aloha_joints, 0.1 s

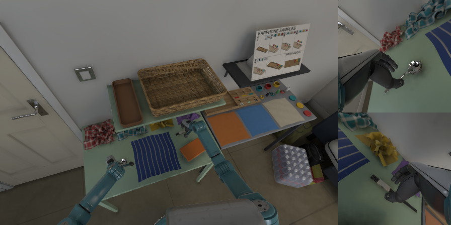R joints 49 12 -15 60 18 -60 2, 668 -249 42, 0 0 -100, 100 9 0, 40, tips 15 17 124, 21 72 125, 4 72 125. L joints 55 44 -67 99 22 -77 79, 551 260 52, 0 0 -100, -92 -39 0, 37, tips 15 -21 125, 21 -74 126, 4 -71 125. Torso joints 278. Base. Camera 156 110 1095, 53 -23 -81, -32 -95 6
[0.958, 0.760, -1.164, 1.729, 0.386, -1.339, 1.382, 0.38, 0.015, -0.021, 0.125, 0.021, -0.074, 0.126, 0.004, -0.071, 0.125, 0.853, 0.212, -0.269, 1.045, 0.311, -1.056, 0.037, 0.42, 0.015, 0.017, 0.124, 0.021, 0.072, 0.125, 0.004, 0.072, 0.125, 0.278, 0.000, 0.000, 0.000]

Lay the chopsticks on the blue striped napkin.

[0.954, 0.757, -1.163, 1.711, 0.385, -1.333, 1.386, 0.30, 0.015, -0.025, 0.124, 0.021, -0.069, 0.126, 0.004, -0.069, 0.125, 0.877, 0.200, -0.271, 0.984, 0.310, -1.018, 0.026, 0.35, 0.015, 0.022, 0.124, 0.021, 0.071, 0.125, 0.004, 0.071, 0.125, 0.278, 0.000, 0.000, 0.000]
